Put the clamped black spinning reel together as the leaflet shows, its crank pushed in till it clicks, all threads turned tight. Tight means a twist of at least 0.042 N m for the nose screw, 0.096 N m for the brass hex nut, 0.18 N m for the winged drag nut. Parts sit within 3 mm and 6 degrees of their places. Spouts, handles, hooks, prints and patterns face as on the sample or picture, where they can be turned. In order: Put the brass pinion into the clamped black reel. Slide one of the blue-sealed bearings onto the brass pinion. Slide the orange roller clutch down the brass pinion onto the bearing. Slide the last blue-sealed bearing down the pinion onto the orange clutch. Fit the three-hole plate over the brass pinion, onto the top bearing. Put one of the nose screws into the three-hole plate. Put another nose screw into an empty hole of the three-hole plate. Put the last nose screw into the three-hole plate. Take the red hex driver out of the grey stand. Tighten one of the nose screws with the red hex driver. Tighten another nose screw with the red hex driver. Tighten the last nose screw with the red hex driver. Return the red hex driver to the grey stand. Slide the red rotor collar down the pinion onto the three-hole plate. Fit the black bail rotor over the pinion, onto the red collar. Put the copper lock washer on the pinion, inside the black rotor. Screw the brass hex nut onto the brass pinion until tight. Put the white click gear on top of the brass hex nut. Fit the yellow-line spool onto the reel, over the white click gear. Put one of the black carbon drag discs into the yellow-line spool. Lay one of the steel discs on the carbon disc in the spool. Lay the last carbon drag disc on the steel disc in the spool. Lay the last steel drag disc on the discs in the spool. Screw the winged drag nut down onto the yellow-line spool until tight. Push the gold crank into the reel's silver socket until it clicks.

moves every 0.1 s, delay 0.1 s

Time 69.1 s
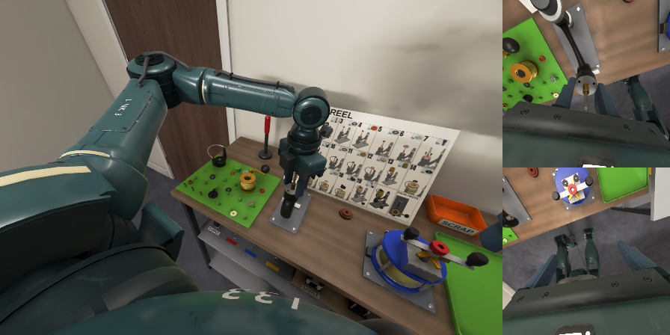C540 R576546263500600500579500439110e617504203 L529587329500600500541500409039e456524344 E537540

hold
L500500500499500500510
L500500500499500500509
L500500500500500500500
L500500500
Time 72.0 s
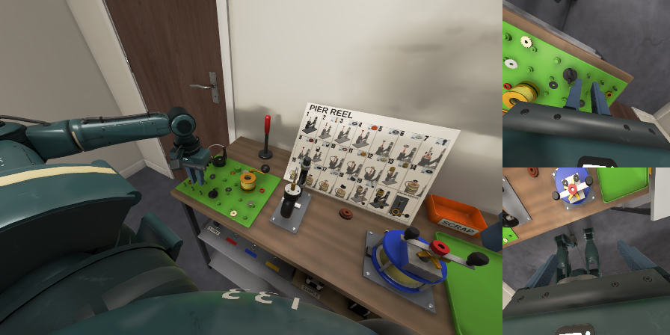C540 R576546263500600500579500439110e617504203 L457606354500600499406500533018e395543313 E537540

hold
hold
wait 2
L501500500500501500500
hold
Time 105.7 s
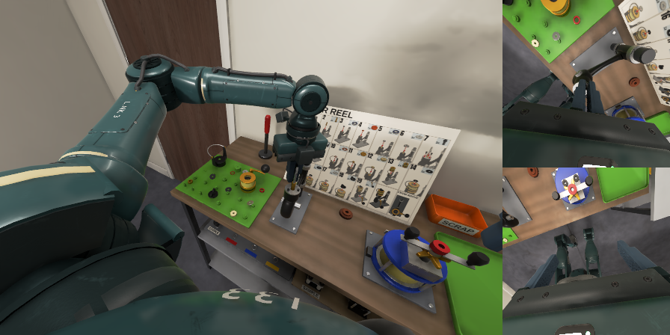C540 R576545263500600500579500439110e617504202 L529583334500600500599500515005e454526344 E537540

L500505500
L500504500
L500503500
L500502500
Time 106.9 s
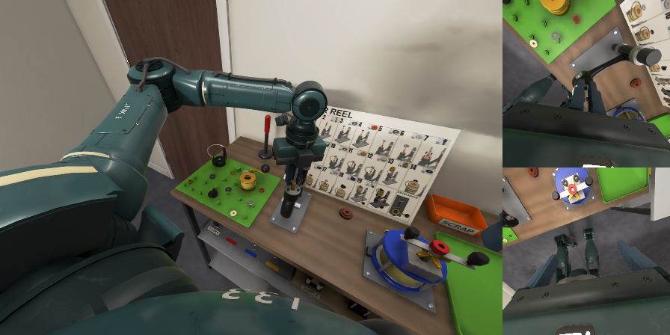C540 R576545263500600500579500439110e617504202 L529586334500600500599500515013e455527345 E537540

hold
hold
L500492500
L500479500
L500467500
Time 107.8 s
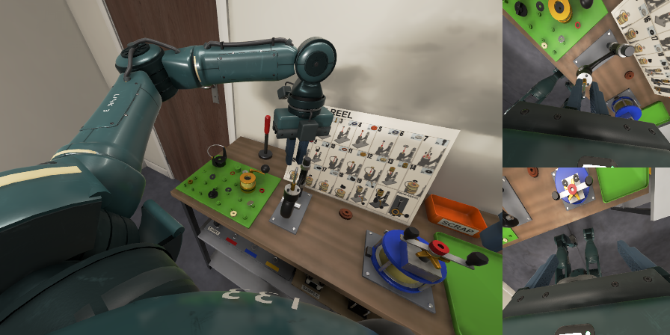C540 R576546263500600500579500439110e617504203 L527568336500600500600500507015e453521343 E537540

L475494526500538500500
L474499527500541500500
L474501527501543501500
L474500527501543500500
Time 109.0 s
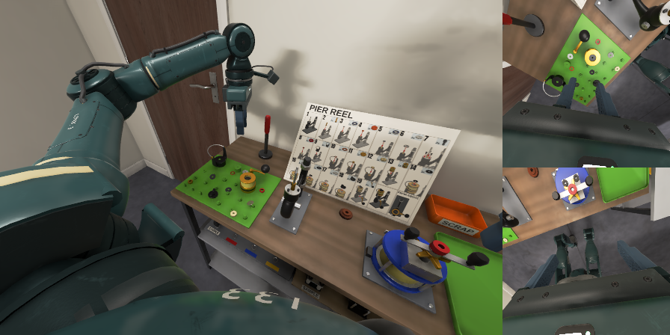C540 R576546263500600500579500439110e617504202 L494565371500600499479499402037e429530339 E537540

L494500506501510500500
hold
hold
L501500500500500500500 B500500499
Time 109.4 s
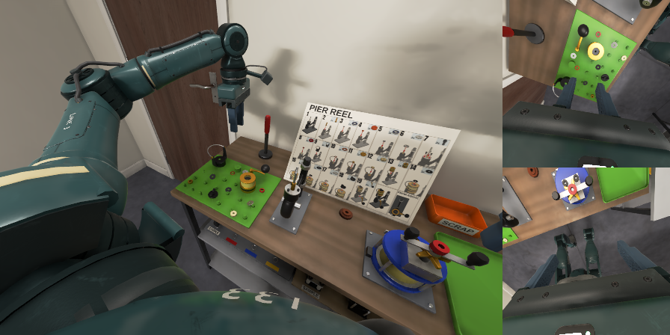C540 R576546263500600500579500439110e617504202 L491565373500600500465500406037e428530339 E537540

B499503491
B497509475
B496515458
B495520445
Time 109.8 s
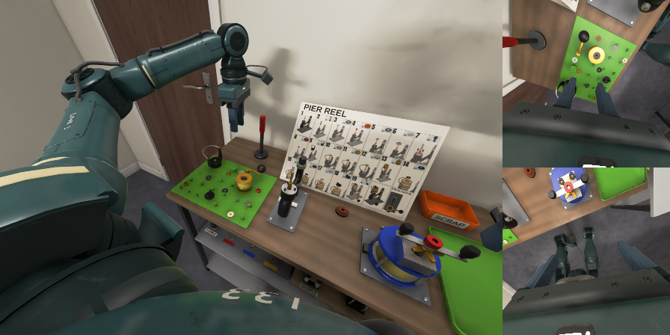C540 R576546263500600500579500439110e618504204 L491565374500600500465500406037e426530337 E537540

B495522439
B495523437
B495521441
B496518450
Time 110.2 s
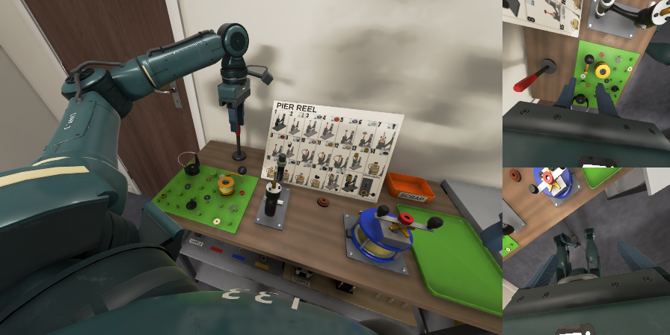C540 R576546263500600500579500439110e619504205 L492565373500600500465500406037e426530337 E537540

B497512465
L500500500 B498506482
hold
hold
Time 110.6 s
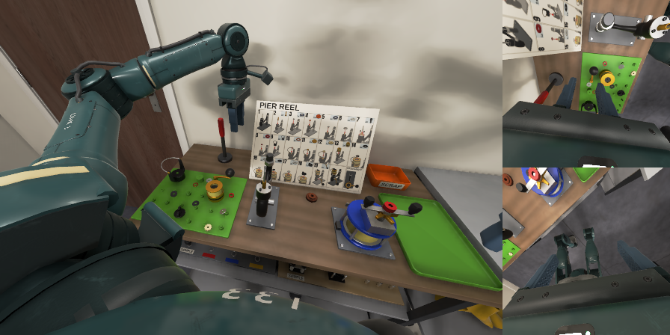C540 R576546263500600500579500439110e617504202 L491565373500600500465500406037e428529339 E537540

hold
hold
hold
L493500512
L487500526
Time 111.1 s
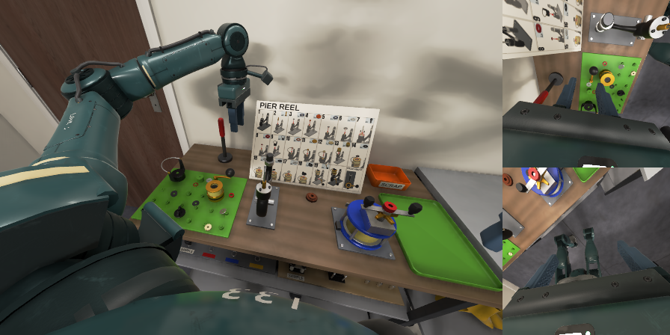C540 R576546263500600500579500439110e617504202 L491565373500600500465500406037e428530339 E537540

L482500536
L478500542
L476499545
L477500545
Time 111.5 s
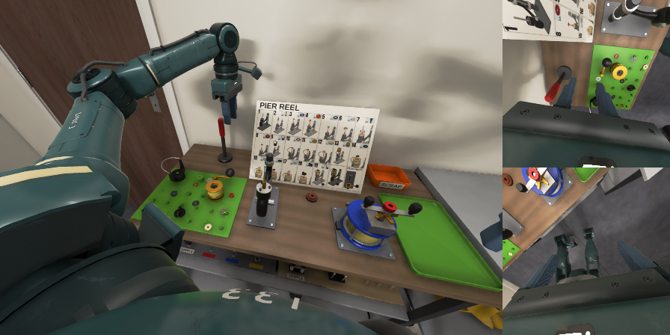C540 R576546263500600500579500439110e617504202 L484565388500600499465499406037e430530340 E537540

L478500545
L479501542
L485507529
L492512515
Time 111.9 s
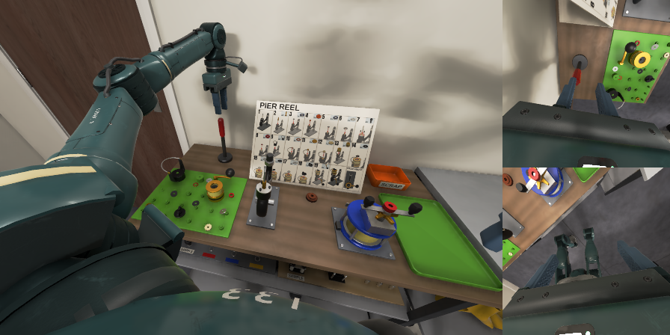C540 R576546263500600500579500439110e617504202 L474565408501600499465499406037e442528343 E537540

L497509507
hold
hold
hold
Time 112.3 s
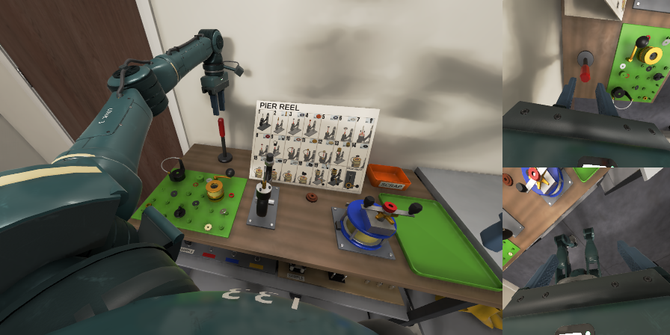C540 R576546263500600500579500439110e617504202 L472568412500600499465500406037e445529344 E537540

hold
hold
hold
L500509501501501500500e496500500
L500518501
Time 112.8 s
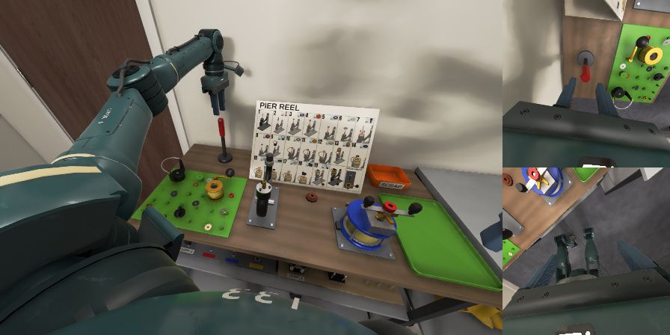C540 R576546263500600500579500439110e617504202 L472569412500600500465500406037e445529344 E537540

L500522501
L500522501
L500522500
L500522500
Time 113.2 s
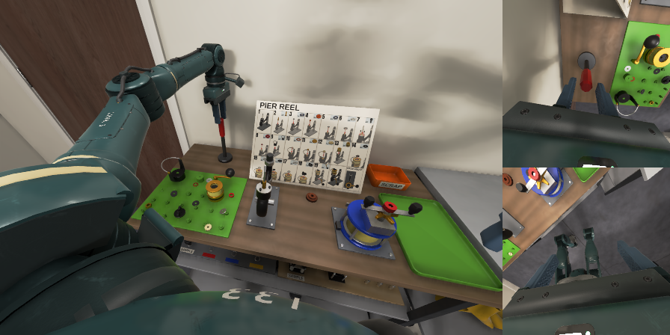C540 R576546263500600500579500439110e617504202 L472578412500600501464501407037e442532344 E537540

L500521500
L500520500
L499515500
L500510500
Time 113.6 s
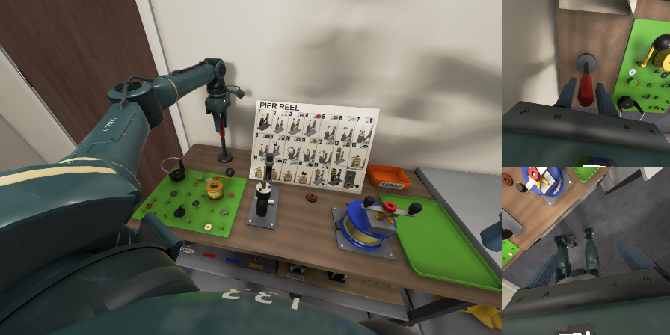C540 R576546263500600500579500439110e617504202 L472587412500600500464500407037e441536344 E537540

hold
hold
L500500500
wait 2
L500500500500500501463
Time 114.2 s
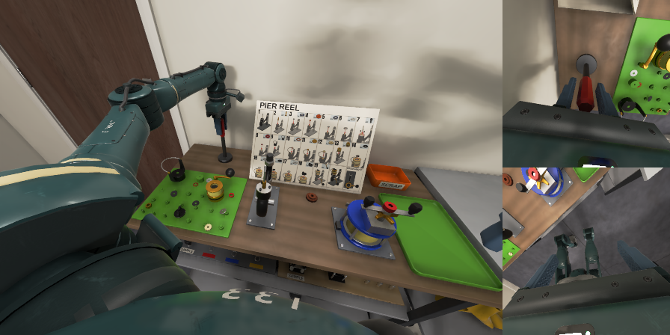C540 R576546263500600500579500439110e617504202 L472589412500600501464501407037e440538344 E537540

hold
hold
hold
hold
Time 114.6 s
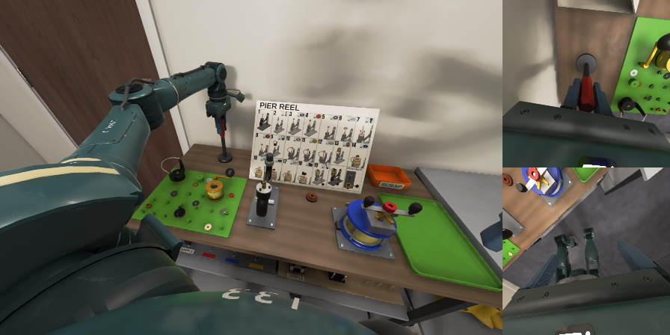C540 R576546263500600500579500439110e617504202 L472589412499600501464500407023e441538344 E537540

hold
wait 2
L500486500
L500472500
L500463500
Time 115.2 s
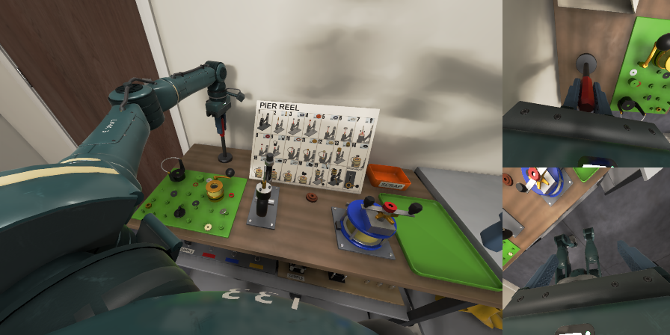C540 R576546263500600500579500439110e617504202 L472587412499600501464500407023e441537344 E537540

L500460500
L500458500
L501458498500499500500e512478499
L504462492500494500500e505479498
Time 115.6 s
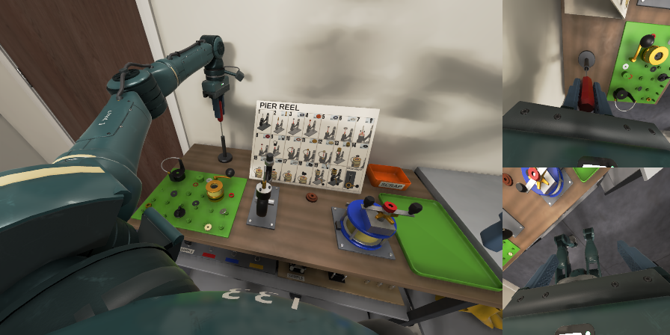C540 R576546263500600500579500439110e617504202 L472569412499600501464500407023e445530344 E537540

L508466485500487500500
L513479475500476500500
L517489467499465499500
L518495463499460499500
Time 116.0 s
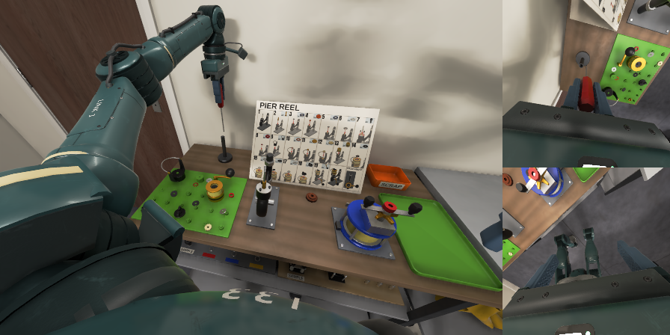C540 R576546263500600500579500439110e617504202 L476555406499600501485501401023e442524342 E537540

L519496463499459499500e482500495
L520496463499459499500
L520496462499459500500
L520496462499459500500
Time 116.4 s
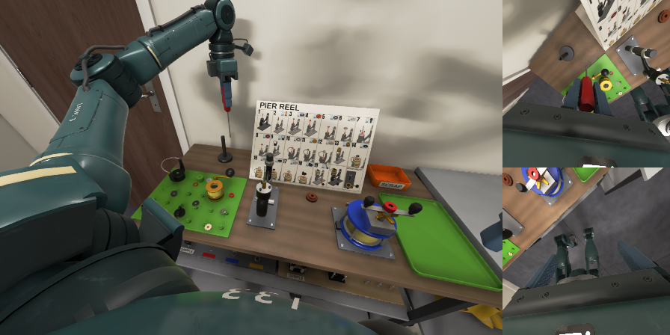C540 R576546263500600500579500439110e617504202 L484553390500600501544501410023e434524340 E537540

L520496462499459499500
L520495462499459499500
L520495462499459499500e499494498
L521496462499458499500e500492498
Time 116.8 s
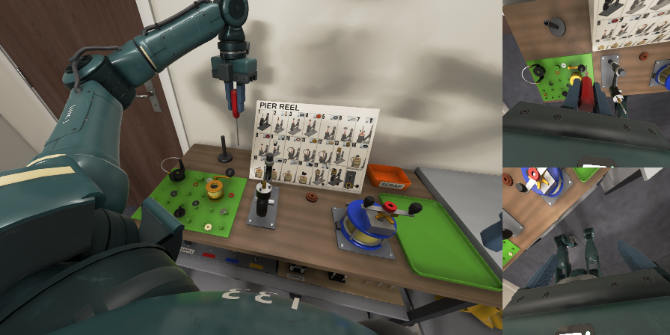C540 R576545263500600500579500439110e617504202 L492551373499600500588501453023e431524339 E537540

L520496462499458500500
L520496462499459500500
L520495462500460500500
L520495462500459499500
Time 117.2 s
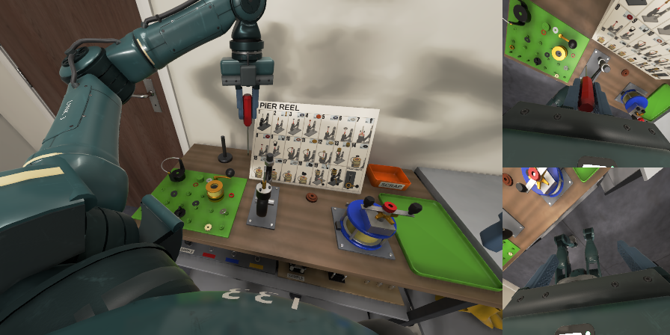C540 R576546263500600500579500439110e617504202 L501549356499600500599501514023e433521339 E537540

L520495463499459499500e511486499
L520495463499459500500e513482498
L519496464499460500500e512476494
L515502471500469500500e508481494
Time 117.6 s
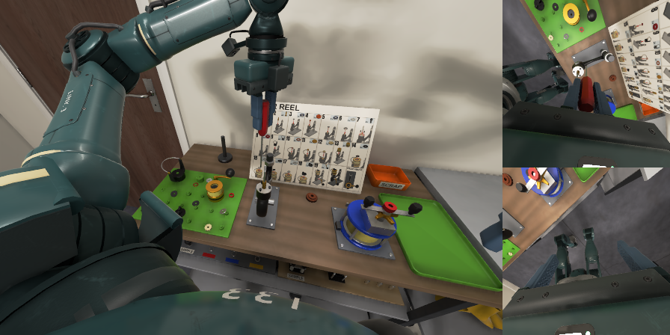C540 R576546263500600500579500439110e617504202 L509547339500600500573500569023e438515338 E537540

L510506481500480499500e506491497
L505505491499490499500
hold
L500500500500499500500
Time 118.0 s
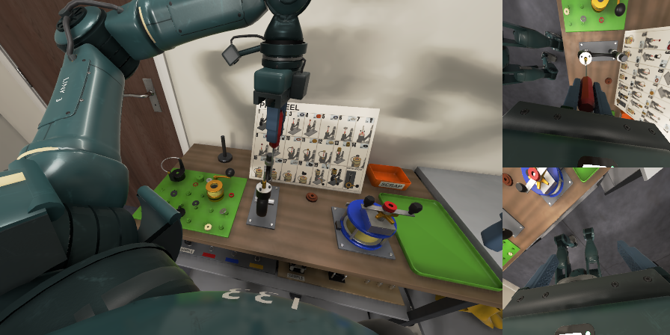C540 R576545263500600500579500439110e617504202 L514548330500600500546500589023e441509337 E537540

hold
hold
hold
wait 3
L500507500
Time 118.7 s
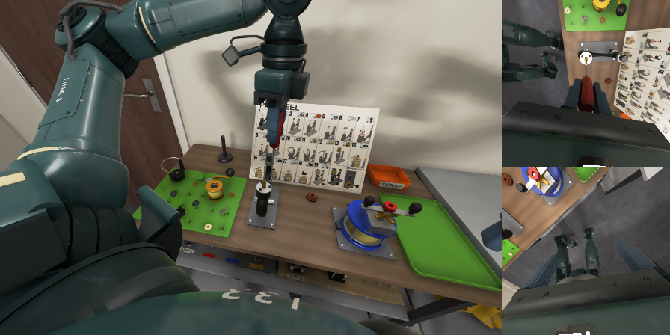C540 R576545263500600500579500439110e617504202 L514548330500600500545500589023e441509337 E537540

L499514500
L499515500
L500511500500504500500
L500506500500522500500
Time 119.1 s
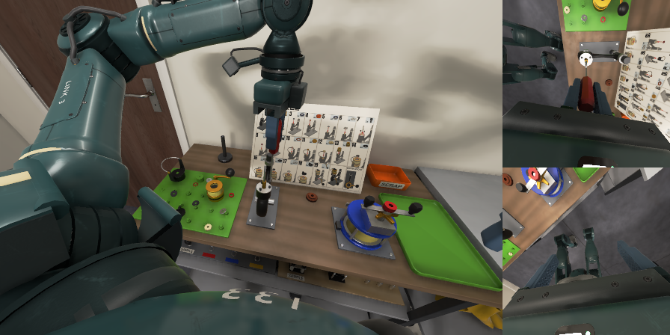C540 R576545263500600500579500439110e617504202 L514553330500600500545500589023e440511337 E537540

L500502499500542500500
L500501500500550500500e501506503
L500501500500552500500
L500501500500552500500
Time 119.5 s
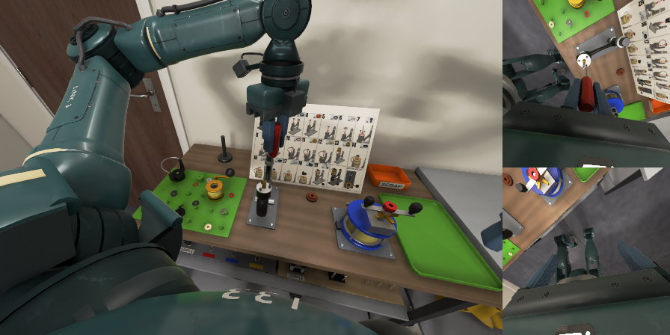C540 R576545263500600500579500439110e617504202 L514554330500600500584500554023e441514339 E537540

L500501500500552500500
L500501501500552500500e500505502
L500501501500552500500
L500501501500552500500
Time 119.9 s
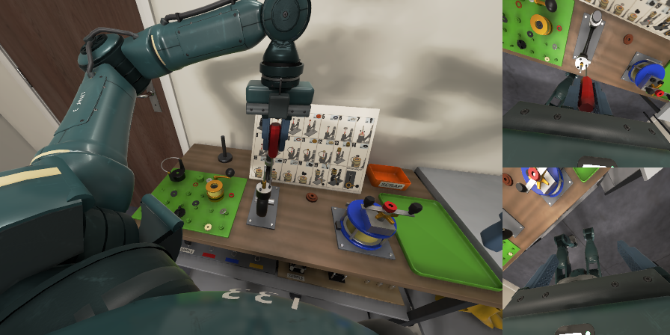C540 R576545263500600500579500439110e617504202 L514555330500600500598500478023e441517340 E537540

L500502500500553500500
L500502500500552499500e501506502
L500502500500552499500
L500502501500552500500
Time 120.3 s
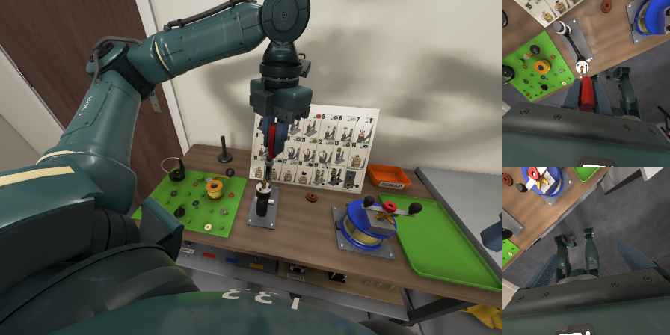C540 R576546263500600500579500439110e617504202 L514555330500600500552500415023e442520341 E537540

L501502501500551500500
L501502500500552500500e501503501
L500502500501552499500e498495498
L500502500501553499500
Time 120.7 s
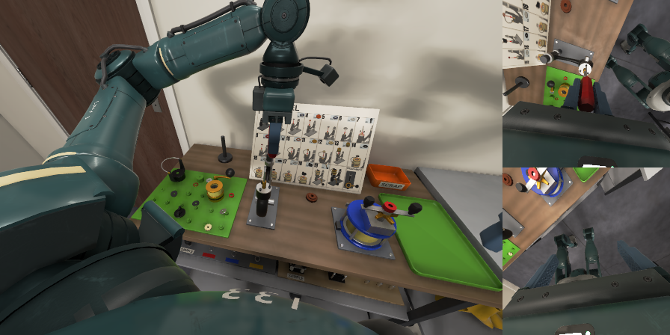C540 R576546263500600500579500439110e617504202 L514555330499600499476499403023e443523342 E537540

L501502500500552500500
L501502501500552500500e500498499
L501502500500549500500
L500502500501530499500e498499499
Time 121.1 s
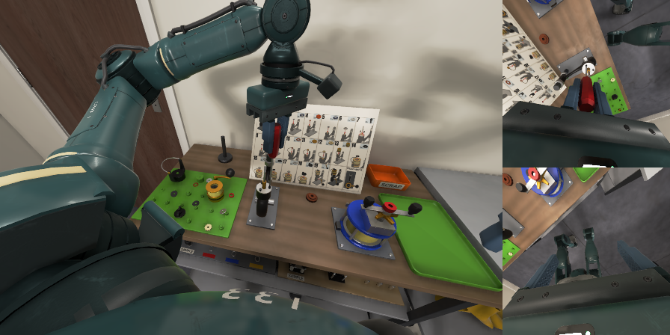C540 R576546263500600500579500439110e617504202 L514555330499600499414499450023e443522342 E537540

hold
L501502500500501500500
L501502500500500500500
hold
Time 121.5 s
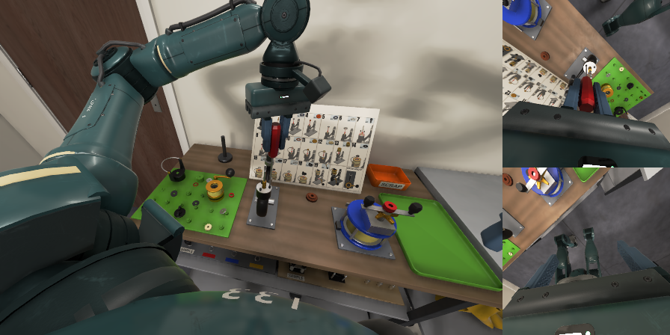C540 R576545263500600500579500439110e617504202 L514555330500600500403500474023e443522342 E537540

hold
hold
L500499500
L500496500
L500495500
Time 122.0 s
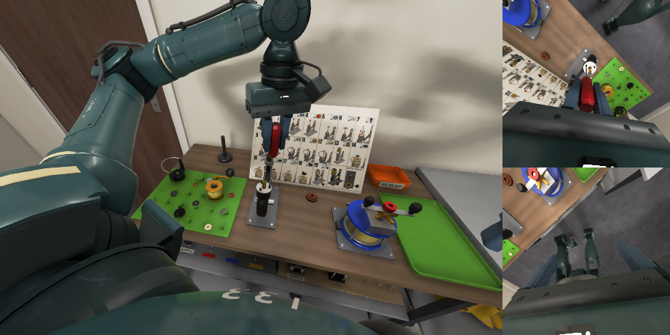C540 R576545263500600500579500439110e617504202 L514555330500600500403500475023e443522342 E537540

L501495500
hold
L500499500500496500500
L499500500500478500500
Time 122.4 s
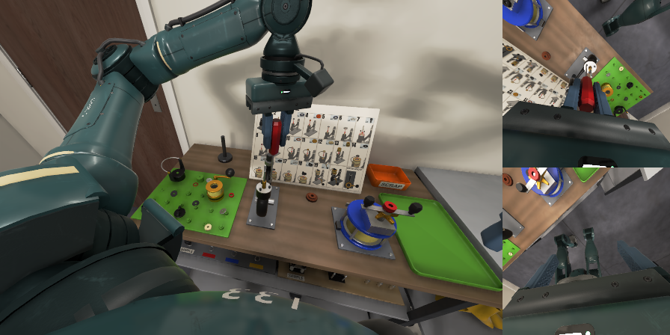C540 R576545263500600500579500439110e617504202 L514553330500600500404500474023e443521342 E537540

L499500500500458500500
L500500500500449500500e497492497
L500500500500447500500
L500500500499447500500
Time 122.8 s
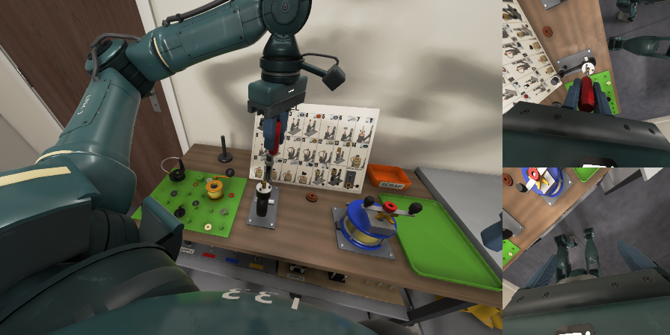C540 R576545263500600500579500439110e617504202 L514553330500600500437500422023e443519341 E537540

L500500500499447500500e497492497
L500499500500448500500
L500499499500447500500
L500500499500447500500e497494497
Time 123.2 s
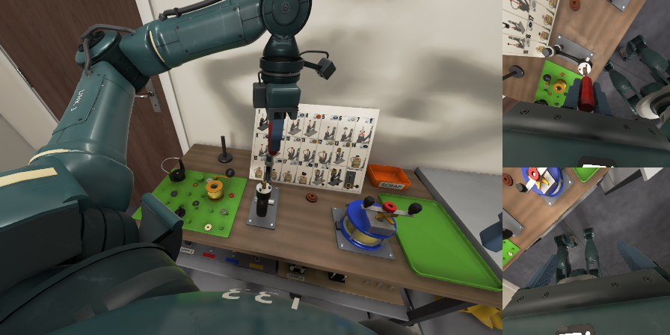C540 R576546263500600500579500439110e617504202 L514553330500600500513500401023e441516340 E537540

L500501500500447500500
L500500500500447500500e497491496
L500500499499447500500
L500499499500447500500
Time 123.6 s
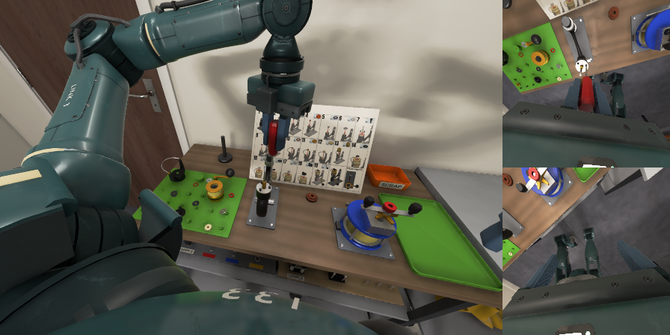C540 R576546263500600500579500439110e617504202 L514553330500600500580500441023e440513338 E537540

L500500500500447500500e498491495
L500500500500447500500
L500499500500451500500
L501500500500470500500
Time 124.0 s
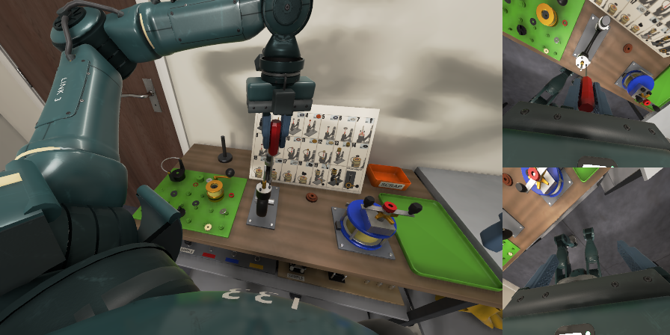C540 R576546263500600500579500439110e617504202 L514553330500600500599500517023e440509337 E537540

L500500500500490500500
hold
hold
L500500500500500500500
L500502500
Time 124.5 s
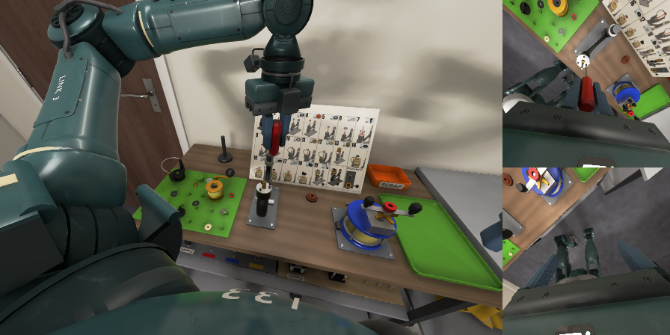C540 R576546263500600500579500439110e617504202 L514553330500600500594500534023e440509336 E537540

L500505500
L500507500500503500500
L500505500500521500500
L500501500500541500500e500504502
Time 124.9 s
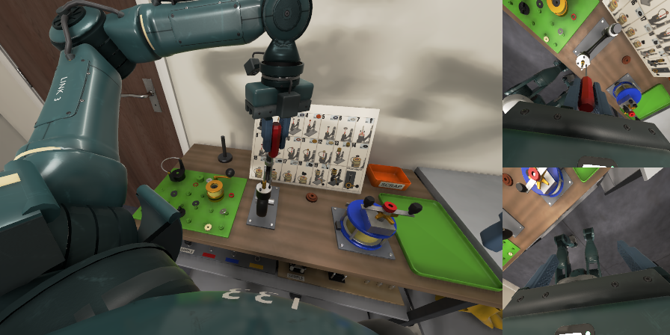C540 R576546263500600500579500439110e617504202 L514555330500600500595500532023e440510336 E537540

L500501501500550500500
L500501501500552500500
L500501500500551500500
L500501500500552500500e501507503
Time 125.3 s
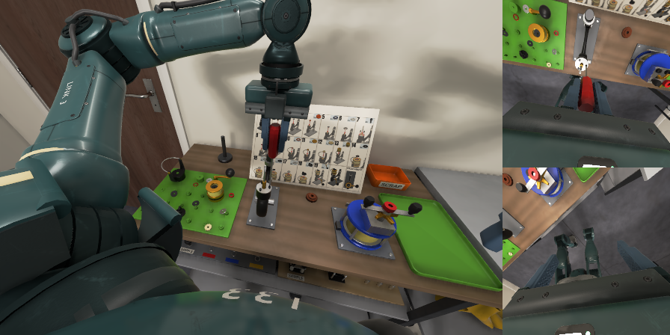C540 R576546263500600500579500439110e617504202 L514555330500600500593500464023e440512338 E537540

L500501501500551500500
L500501501500551500500
L500501501500551500500e501506503
L500501501500551500500
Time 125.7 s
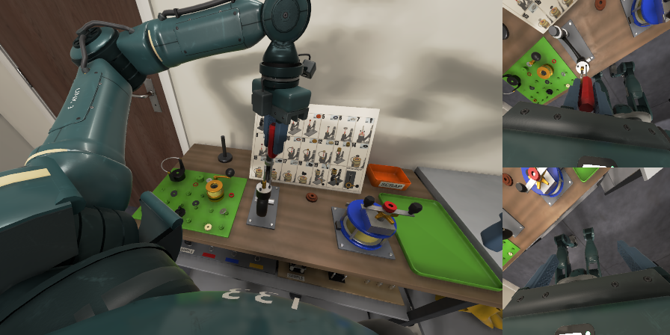C540 R576545263500600500579500439110e617504202 L514555330500600500541500409023e441516340 E537540

L500501500500551500500
L500501500500551500500e501506502
L500501500500551500500
L500501500500551500500
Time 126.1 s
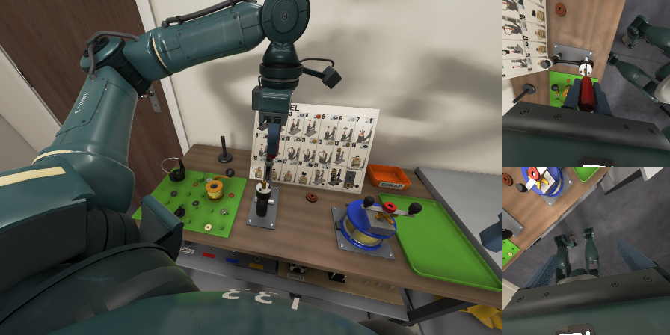C540 R576546263500600500579500439110e617504202 L514555330500600500464499407023e442518341 E537540

L500501500500551500500e502505502
L500501500500551500500
L501501500500551500500
L501501500500552500500
